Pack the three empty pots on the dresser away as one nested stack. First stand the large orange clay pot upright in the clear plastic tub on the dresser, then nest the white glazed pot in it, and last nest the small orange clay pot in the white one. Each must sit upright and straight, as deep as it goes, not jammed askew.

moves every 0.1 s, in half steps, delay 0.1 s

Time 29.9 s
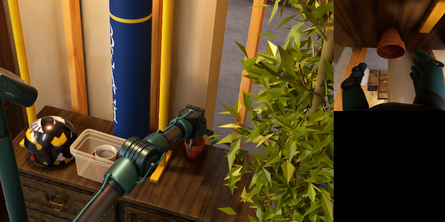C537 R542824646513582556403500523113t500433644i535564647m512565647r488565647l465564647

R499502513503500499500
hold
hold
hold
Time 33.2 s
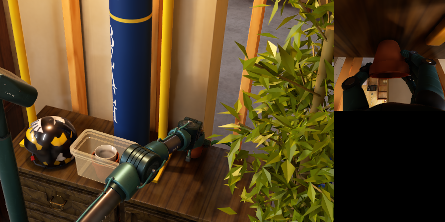C537 R542840649513581557403500523076t500451644i535533646m512541647r488549647l465536647

R500466500
R500482500
hold
hold
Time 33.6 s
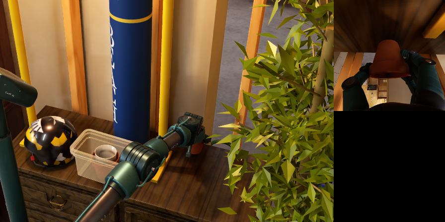C537 R542835649513581557403500523076t500451644i535532646m512541647r488549647l465535647

R501496483
R500492462
R500484434500502500500
R497484412500504500500
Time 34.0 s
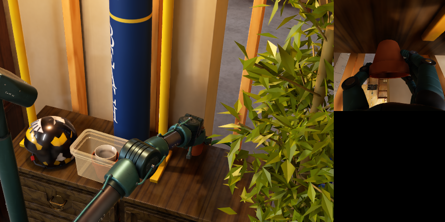C537 R542834644513581557403500523076t500451644i535532646m512541647r488549647l465535647

R491484396500506500500
R483490390500506500500
R475496389497506501500
R467502392497506501500
